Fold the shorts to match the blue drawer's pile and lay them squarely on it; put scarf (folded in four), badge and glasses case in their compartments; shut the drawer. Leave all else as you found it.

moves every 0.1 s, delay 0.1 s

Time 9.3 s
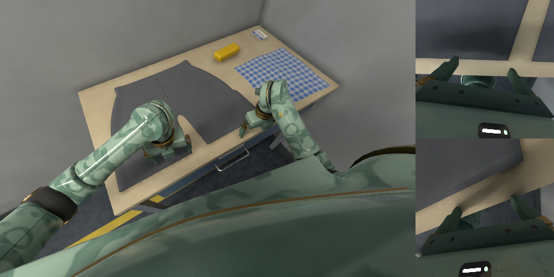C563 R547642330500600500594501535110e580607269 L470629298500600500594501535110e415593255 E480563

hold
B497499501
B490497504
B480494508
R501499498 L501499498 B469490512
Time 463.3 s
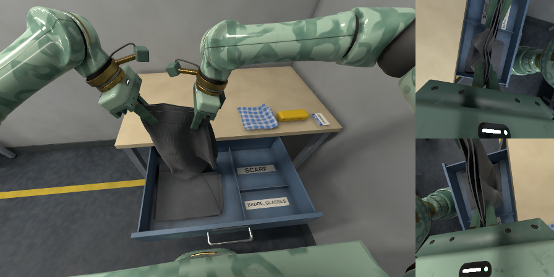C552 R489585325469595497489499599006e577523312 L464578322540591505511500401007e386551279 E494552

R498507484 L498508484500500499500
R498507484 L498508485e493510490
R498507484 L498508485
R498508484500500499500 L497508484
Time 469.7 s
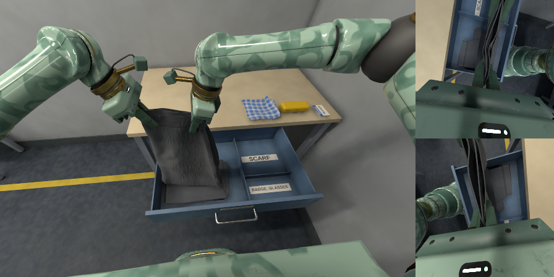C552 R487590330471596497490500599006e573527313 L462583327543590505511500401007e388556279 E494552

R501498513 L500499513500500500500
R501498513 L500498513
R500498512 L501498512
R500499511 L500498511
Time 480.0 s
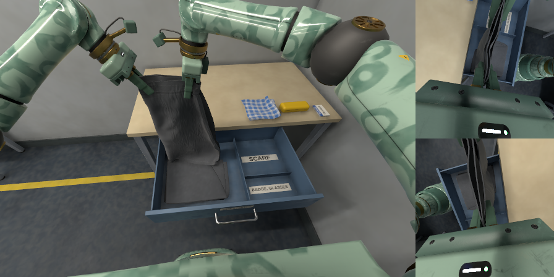C552 R483579352480598498490500599006e555528314 L457575350551586505511500401007e396552287 E494552

R501501485 L502501485
R502501485 L501501485
R502501485 L501501485
R501501485 L502501485
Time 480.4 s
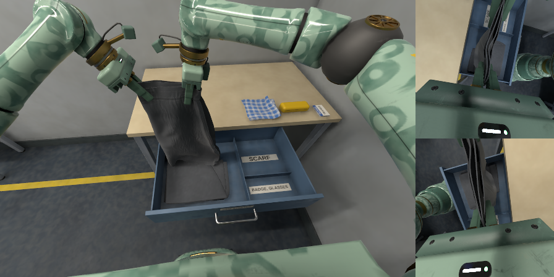C552 R483579346480598498490500599006e559528314 L458575344551586506511500401007e392553284 E494552

R501502486e508496499 L502502486
R501504486 L501504486
R501504487500500501500 L501505486
R502505487 L502505486
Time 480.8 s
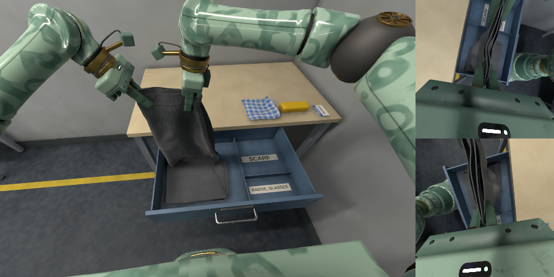C552 R484581341480598499490499599006e562527314 L458577338551586505511500401007e389555281 E494552

R502505487 L502505487500500501500
R501505486 L502505487e496507494
R501505486 L501505486
R501505487 L501505486
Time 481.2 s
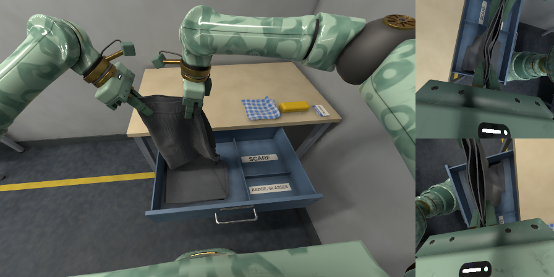C552 R484584335479598499490499599006e565528314 L459580333551586506511500401007e387557278 E494552

R501504489 L501504489
R501503492 L501503492
R501501495
L500500498
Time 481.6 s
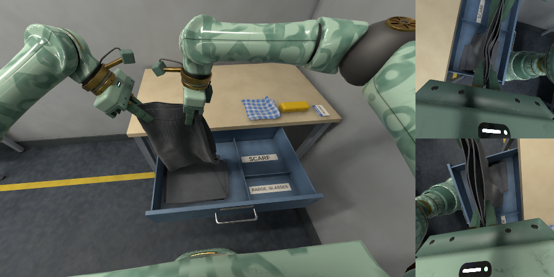C552 R485586332480598498490499599006e566529314 L459581329551586505511500401007e385558276 E494552

R500499499
hold
hold
hold
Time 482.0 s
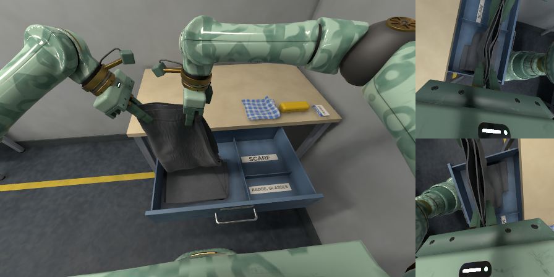C552 R485586332480598498490500599006e566529314 L459581329551586505511500401007e385558276 E494552

hold
hold
hold
hold
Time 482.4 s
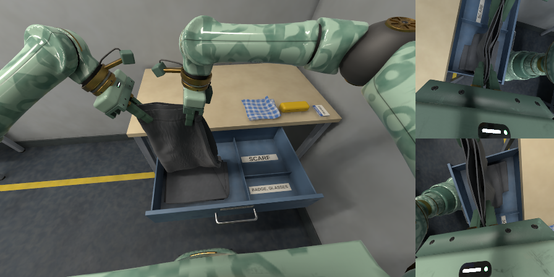C552 R485586332480598498490500599006e566529314 L459581329551586505511500401007e385558276 E494552

hold
hold
hold
hold
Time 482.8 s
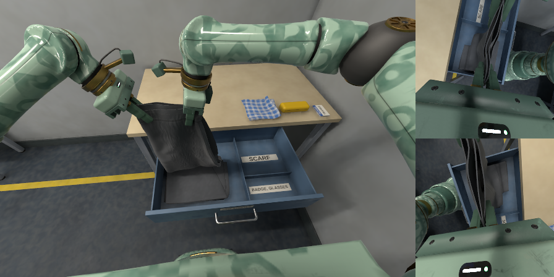C552 R485586332480598498490500599006e566529314 L459581329551586505511500401007e385558276 E494552

hold
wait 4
R500502497 L501502497
R500504494 L501505494
R501507491 L501508491
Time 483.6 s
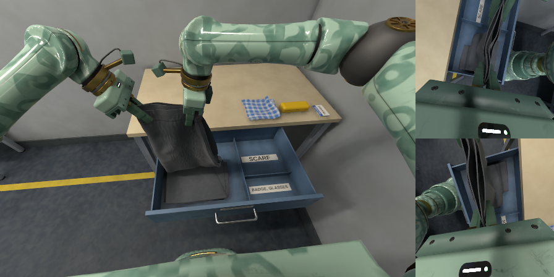C552 R485587331480598498490500599006e566529314 L459582328551586505511500401007e385559275 E494552

R501509490500500501500 L501510490
R501511489 L501511489500501501500
R501510489 L501510489
R501510488 L501511488
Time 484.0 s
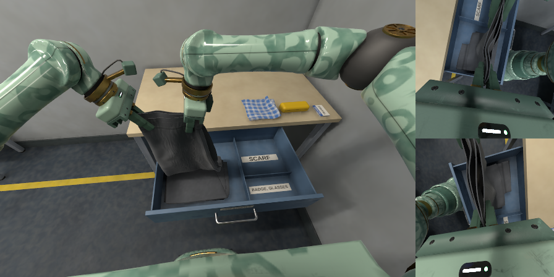C552 R485591327479598498490499599006e568531314 L460586324550586505510500401007e384561272 E494552

R501510488 L501511488
R501510488 L500511489
R501510489 L501510489
R501510489 L501510488
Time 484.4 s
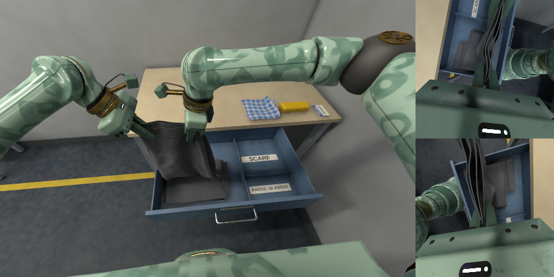C552 R485596322479598498490499599006e569534315 L460591320550586505510500401007e382564269 E494552

R501510488 L501510489
R501510488 L501511489
R501510488 L501511489
R501510489 L501511488
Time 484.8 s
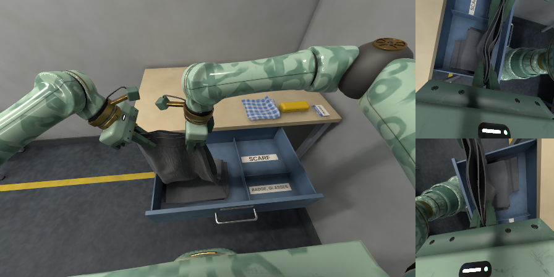C552 R486600317479598498490500599006e569536315 L460596315550586505510500401007e380567265 E494552

R501510489 L501510489
R501510489 L501510488
R501510488 L500511489
R501509488 L501511489
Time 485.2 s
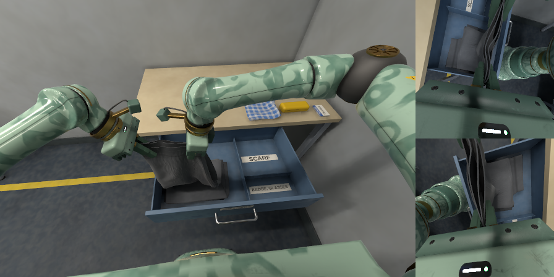C552 R486605313479598498490500599006e569539315 L461601310550586505510500401007e379569261 E494552

R501510488 L501511489
R501510489 L501510489
R501510489 L500511489
R500510489 L501511489501500501500
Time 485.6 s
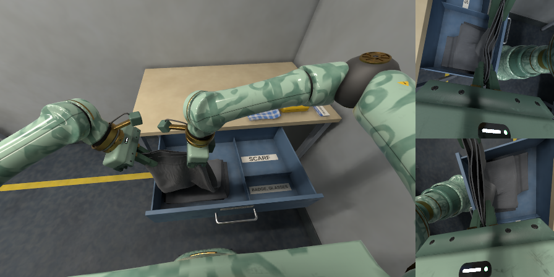C552 R487610308479598498490500599006e569541314 L461605306550586505510500401007e378571258 E494552

R500511489 L501511489
R501511489 L501511489500500500500
R501510489 L501511489
R501510489499500500500 L500511489
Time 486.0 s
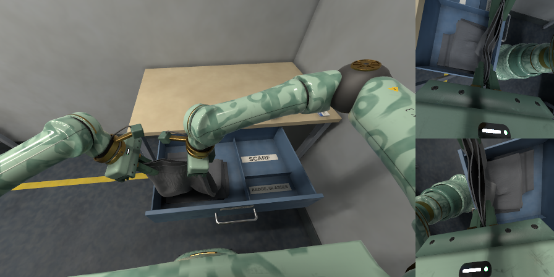C552 R487615304479598498490500599006e568545314 L462610301550586505510500401007e377573254 E494552

R501510489 L501510489
R501508491 L501509491
R501506493 L501507493
L500503496
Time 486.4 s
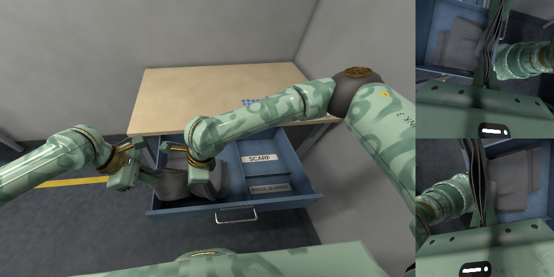C552 R487619300479598498490500599006e568547314 L462615297550586505510500401007e377574251 E494552

hold
hold
hold
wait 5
Re499498502 Le500504501
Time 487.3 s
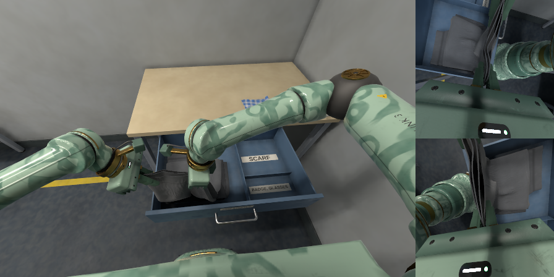C552 R487619299479598497490500599006e568547314 L462615297550586505510500401007e376574251 E494552

Re500500503 L500499500e499507502
R500498499e500502504 Le498507504
Re500503504 L500498500e497507506
Re500504505 L501498499e497509507
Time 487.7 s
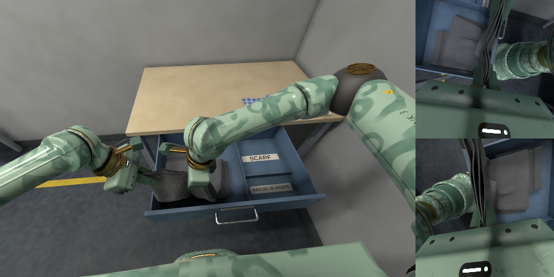C552 R487615298479598497490500599006e568544314 L462611295550586505510500401007e376573251 E494552

Re500505506 Le496510509
Re500506507 Le496510510
Re500506507 Le496511510
Re499505506 Le496511510
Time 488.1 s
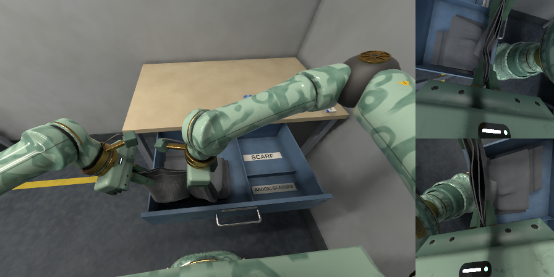C552 R488606294479598498490500599006e568538314 L462602292550586505510500401007e375569251 E494552

Re499505506 Le497511510
Re499505506 L501500499e497510511
Re499505506 Le497510511
R500500500e499505505 Le497509510
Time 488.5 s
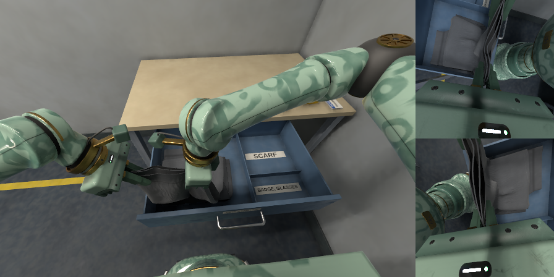C552 R488598291479598498490500599006e568532313 L463594288550587505510500401007e374565252 E494552

Re499505504 Le498507508
R500500499e499504503 L500500499e499506506
Re500503502 Le499505503
R500500499
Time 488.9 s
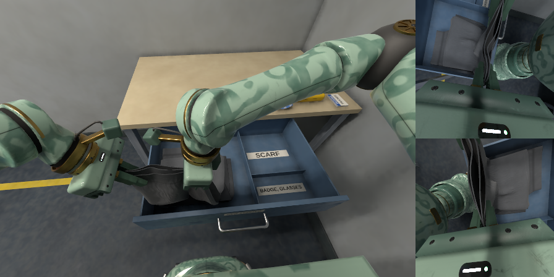C552 R488593289479598498490500599006e568528312 L463589286550587505510500401007e373562253 E494552

hold
hold
hold
hold
hold
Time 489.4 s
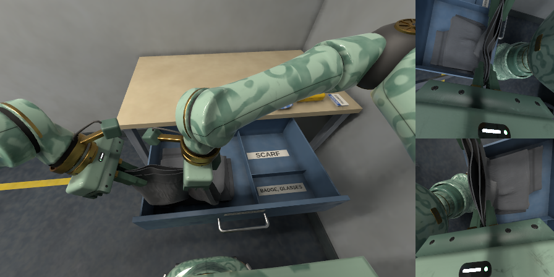C552 R488593289479598498490500599006e568528312 L463589286550587505510500401007e373563253 E494552

R501500503 L501501503
R502502507 L501502507499500500500
R502503511499500500500 L502503511
R502504513 L502504513498500499500
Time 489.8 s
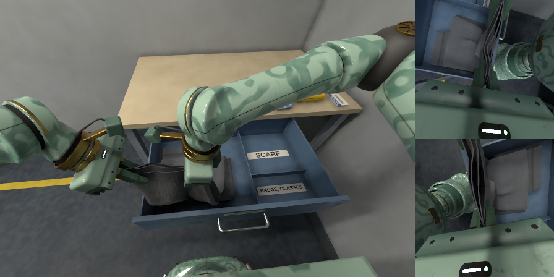C552 R489594292479598497490501599006e570530312 L463590289550587504510499401007e375564255 E494552

R502504514499499500500 L502504515
R502505515498499499500 L502505515498500500500
R501505515 L501506514
R501506514499500500500 L500506514499499500500
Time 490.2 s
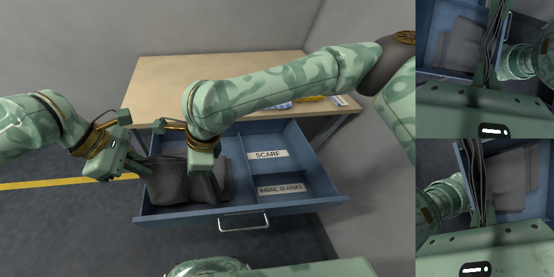C552 R489596298480598494489503599006e571533312 L464592295550586502510496401007e377565258 E494552

R501507513499500500500 L500507513499499499500
R500508512498500500500 L500508513498500499500
R500509512498500500500 L500509513498500500500
R500508513498500500500 L500509513
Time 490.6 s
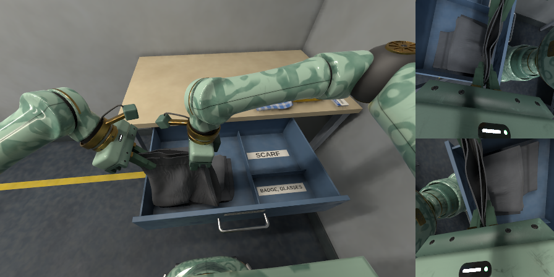C552 R489600304480598492489506599006e572536312 L464596301551586500510493401007e380568260 E494552

R500508513 L500508513499500500500
R500508513499500500500 L499508513498500500500
R500508512498500500500 L500508513498500500500
R500509512 L500509513
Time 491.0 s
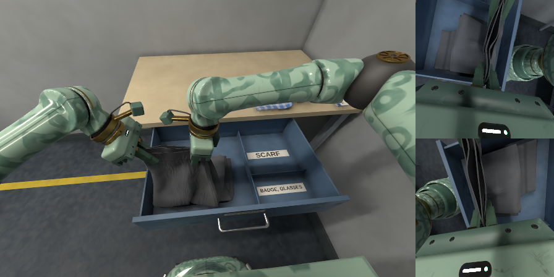C552 R489604309480597489489509599006e572540312 L464599307551586497510491401007e382569263 E494552

R500509512499500500500 L500509512499500500500
R499509512498500500500 L499510511498500500500
R499510512 L499510512
R499511511499501500500 L499511512499499500500
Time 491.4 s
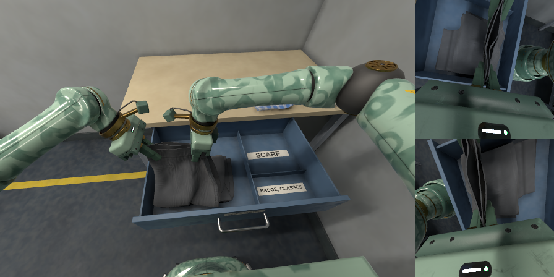C552 R489608315480597487489511599006e571543312 L464604312551586495510489401007e385571265 E494552

R500511510499501500500 L499511511498499500500
R500510510498500500500 L499510510
R499510511 L499510511499500500500
R499511511499500500500 L498511511499500500500
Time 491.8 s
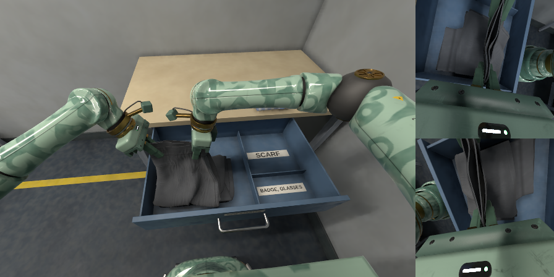C552 R488613319480597484489514598006e569547312 L463609317551586493511486402007e388573267 E494552

R499511511499500500500 L499511511498500500500
R499511511498500500500 L499511511
R499510510498500500500 L499511511499500500500
R499510510 L499511510499500499500
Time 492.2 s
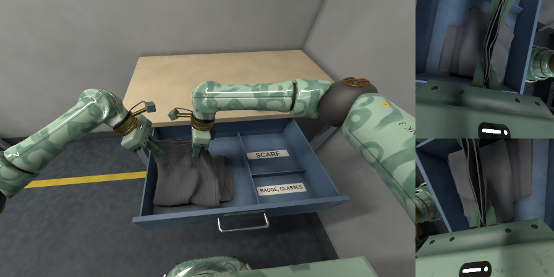C552 R488618324481596482489516598006e566551311 L462614322551585491510484402007e391575269 E494552

R499511510499500500500 L499512510
R499511510 L499512510499500500500
R498512510499500500500 L498512510
R498512510 L499512509499500500500
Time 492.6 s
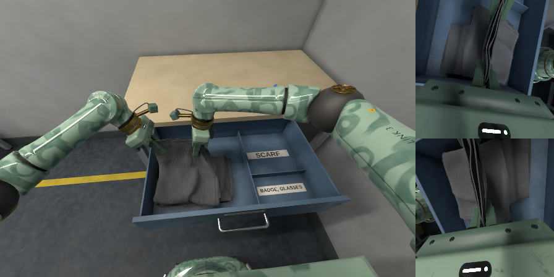C552 R487623329481596480489518598006e563555311 L462619327552585490510482402007e395577271 E494552

R499512509 L498512509
R499512509500500500500 L499512509
R499512510499500500500 L499512509499499500500
R499511509 L499512509
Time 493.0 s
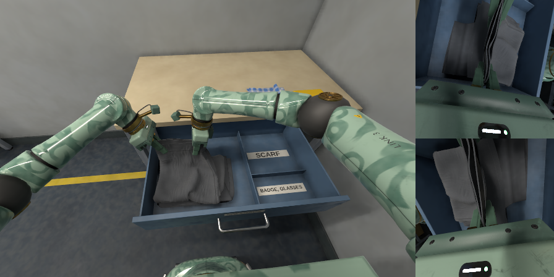C552 R487629333481596479489519598006e558558310 L461624331552584488510480402007e399578273 E494552

R499509507 L498510508
R499506506500501500500 L499507506
R499503503
hold
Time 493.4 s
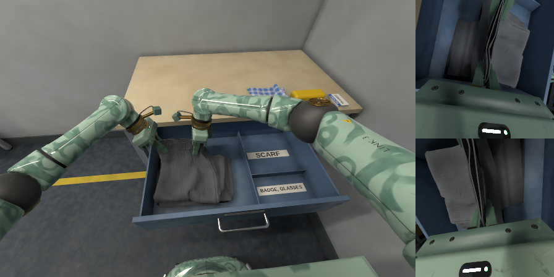C552 R486632336481596478490520597006e555560309 L461628334552584488510480403007e401579274 E494552

hold
hold
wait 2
R500502501 L500502501
R500504503500499500500 L499505503499500500500
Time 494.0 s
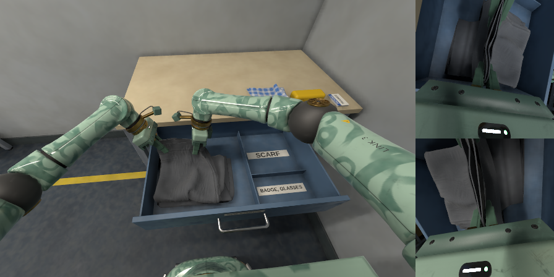C552 R486632336481596479490520598006e555561309 L461628334552585489511480403007e401579275 E494552

R500507504 L499507504
R500508506500499500500 L500508504500499500500
R500509506500499500500 L500510505
R499510505 L499510505500499501500
